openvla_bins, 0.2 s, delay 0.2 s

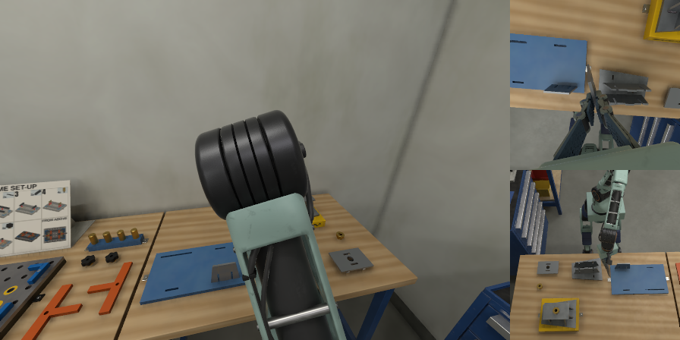R 3 214 657, 1 91 42, 85 -23 47, 5. Base. Camera 1510, 0 -91 -41

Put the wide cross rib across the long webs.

145 136 128 129 143 134 0 128 128 128
